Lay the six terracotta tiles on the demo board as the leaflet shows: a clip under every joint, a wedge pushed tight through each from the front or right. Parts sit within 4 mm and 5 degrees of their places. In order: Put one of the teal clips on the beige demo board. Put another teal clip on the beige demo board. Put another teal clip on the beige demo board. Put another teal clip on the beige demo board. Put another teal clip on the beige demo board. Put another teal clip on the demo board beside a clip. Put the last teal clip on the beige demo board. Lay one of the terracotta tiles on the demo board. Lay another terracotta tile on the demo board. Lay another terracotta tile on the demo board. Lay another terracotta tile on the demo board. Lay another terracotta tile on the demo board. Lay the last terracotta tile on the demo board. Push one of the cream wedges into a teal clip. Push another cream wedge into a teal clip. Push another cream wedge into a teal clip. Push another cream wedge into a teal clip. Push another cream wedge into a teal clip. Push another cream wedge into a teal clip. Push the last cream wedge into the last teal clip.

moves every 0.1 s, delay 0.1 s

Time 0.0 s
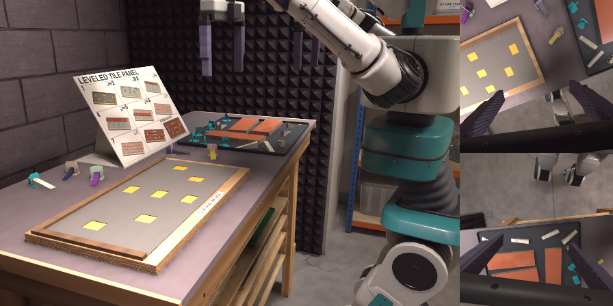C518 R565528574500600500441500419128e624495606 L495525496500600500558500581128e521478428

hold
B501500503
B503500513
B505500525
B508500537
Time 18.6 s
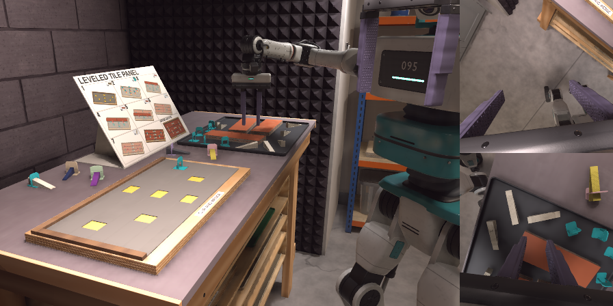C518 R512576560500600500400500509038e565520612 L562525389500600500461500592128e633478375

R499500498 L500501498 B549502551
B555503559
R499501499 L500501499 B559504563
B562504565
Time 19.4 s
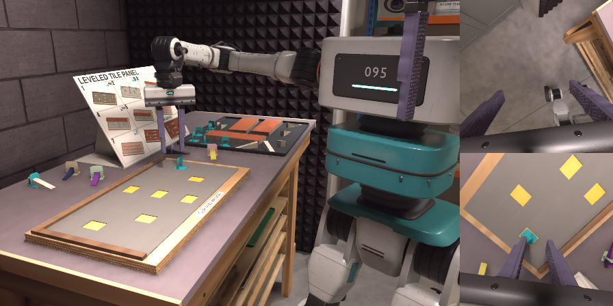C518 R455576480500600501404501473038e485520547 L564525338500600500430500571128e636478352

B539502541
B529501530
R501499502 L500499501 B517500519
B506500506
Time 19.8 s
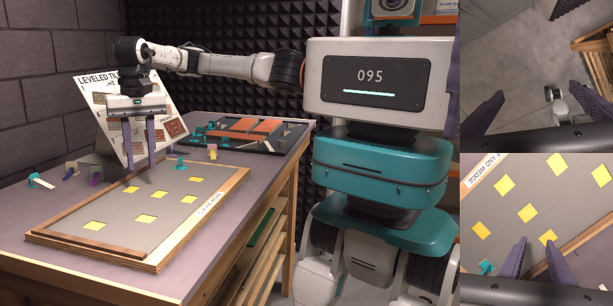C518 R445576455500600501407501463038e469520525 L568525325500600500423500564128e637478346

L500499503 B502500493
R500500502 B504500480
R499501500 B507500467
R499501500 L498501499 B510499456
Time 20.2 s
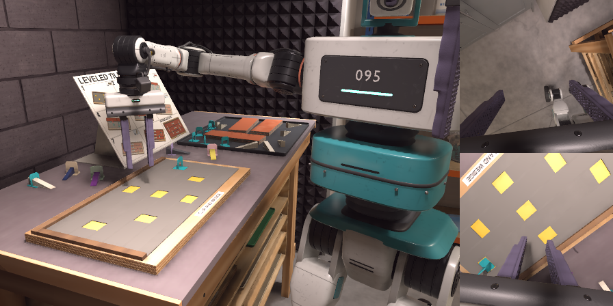C518 R444576463500600501405500468038e472520531 L559525326500600500427500568128e630478342

R500500501 L498500500 B513499446
B515499438
R500500501 B516499432
B516499429
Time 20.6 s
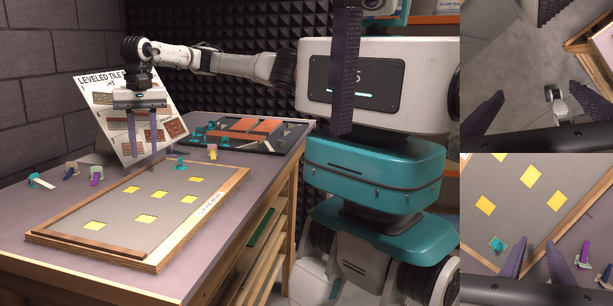C518 R444576486500600500401500487038e484520548 L530525330500600500441500581128e603478333

B516499427
B516499428
B515499431
B514499437
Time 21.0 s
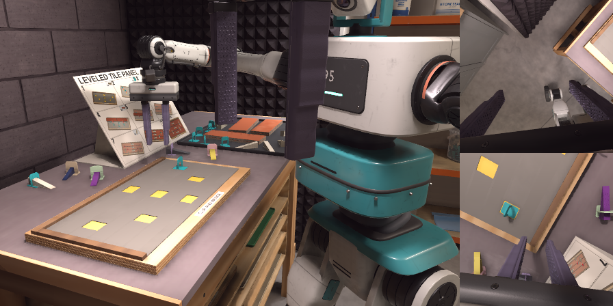C518 R448576510500600500400500506038e497520561 L502525340500600500458500591128e577478329

R500500500 B512500445
B510500455
R500500499 B508500466
L501500500 B505500478
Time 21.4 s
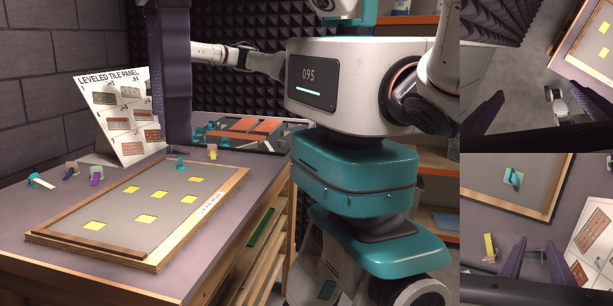C518 R455576529500600500403500523038e515520572 L479525352500600500474500597128e548478329

R500500499
R500499499 L502499499
R500499499
hold
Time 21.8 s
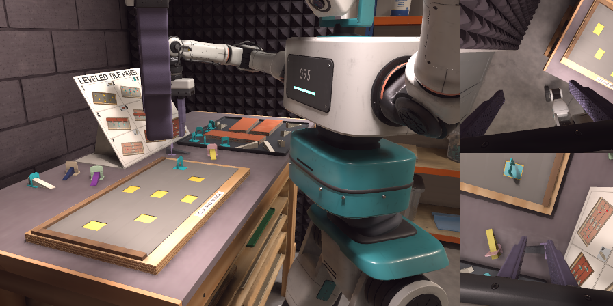C518 R456576530500600500403500525038e516520573 L478525353500600500476500597128e546478329

hold
hold
hold
R501500504
R502500510
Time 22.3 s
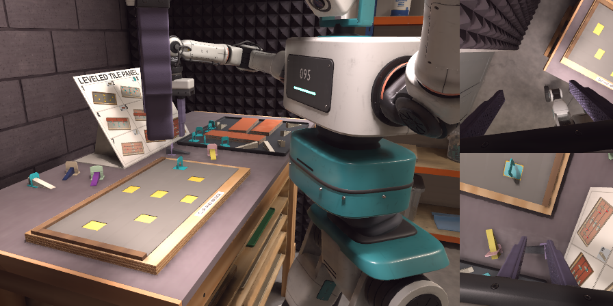C518 R456576530500600500403500525038e516520573 L478525353500600500476500597128e546478329

R504500520
R506500529500501500500
R508500538
R510500545
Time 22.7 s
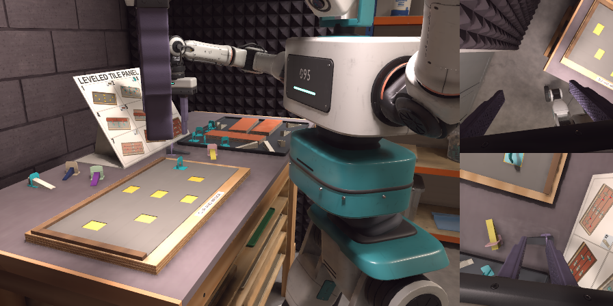C518 R458576541500600500403500526038e524523576 L478525353500600500476500597128e546478329

R511500550500501500500
R511500551
R510500548501501500500
R509501542501501500500e513509501
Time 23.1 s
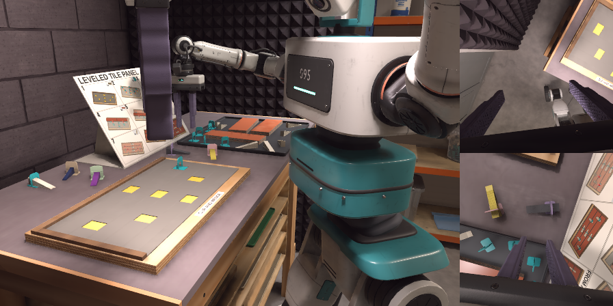C518 R463576563500600499404500527038e535528578 L478525353500600500476500597128e546478329

R507504533
R505507524
R503508515
R501505507
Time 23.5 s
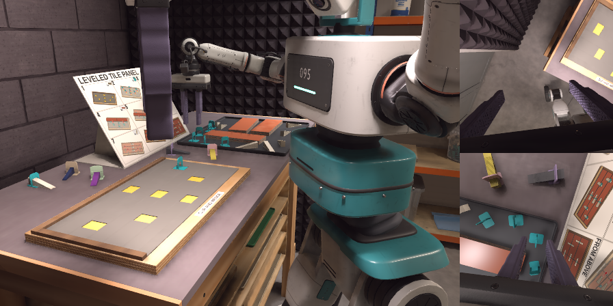C518 R466578576500600499404500527038e538530578 L478525353500600500476500597128e546478329

R500503502
hold
hold
hold
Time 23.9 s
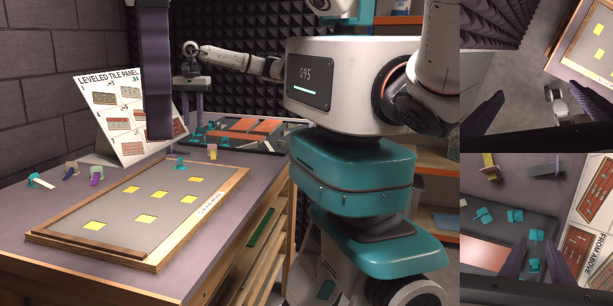C518 R466580577500600500404500527038e539530578 L478525353500600500476500597128e546478329

R500502500500501500486
R500505500
R500509499
R500513499500501500500
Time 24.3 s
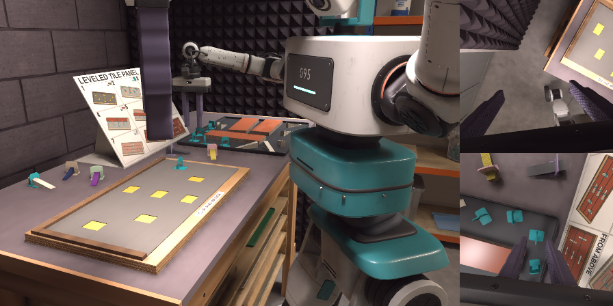C518 R466582577500600500404500528024e539530578 L478525353500600500476500597128e546478329

R500515500
R500515500
R500511500
R500507500
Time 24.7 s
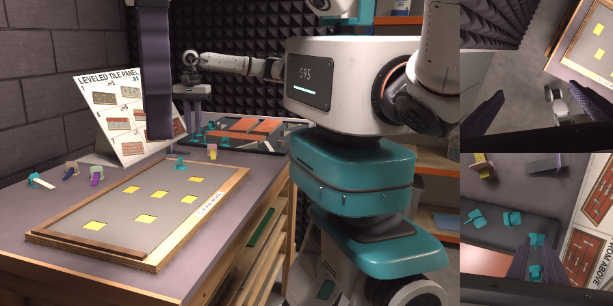C518 R466588577500600500404500529024e540530579 L478525353500600500476500597128e546478329

hold
hold
R500500500500500500476
hold
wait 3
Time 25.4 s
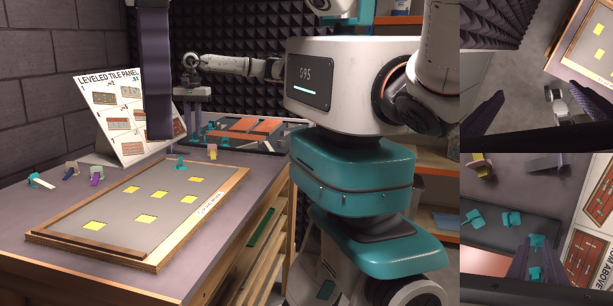C518 R466589577500600500404500529016e540530579 L478525353500600500476500597128e546478329

hold
R500499500
R500496500
R500491500
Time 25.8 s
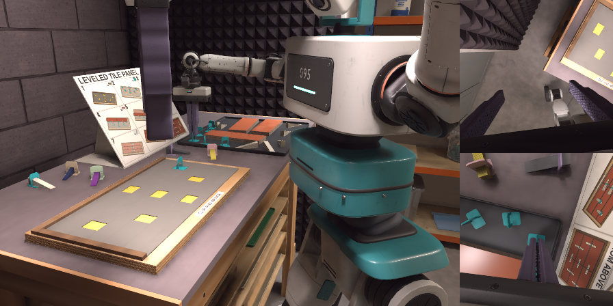C518 R466589577500600500404500529003e540530579 L478525353500600500476500597128e546478329

R500483500
R500476500
R500474500500500500500
R500475500
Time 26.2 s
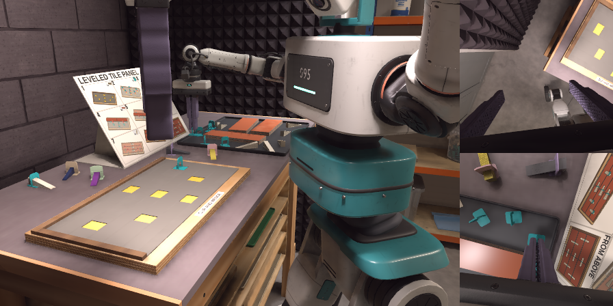C518 R466580577500600500404500529003e539529579 L478525353500600500476500597128e546478329

R500481500e493502499
R500489500e494503499
R500495500e498499500
hold
